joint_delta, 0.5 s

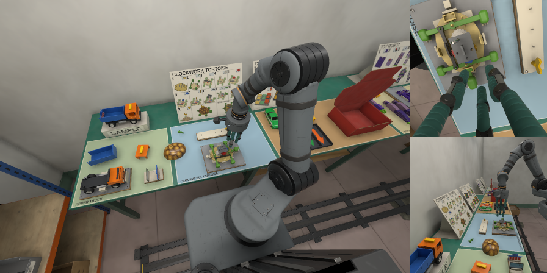R joints 63 -73 23 127 -9 35 64, 418 -87 93, 0 0 -100, 89 46 0, 34. Torso joints 744. Base. Head -13 54. Camera 10 151 768, 57 -14 -81, -23 -97 0

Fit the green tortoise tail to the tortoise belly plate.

R331560581331471606731500 B500500500
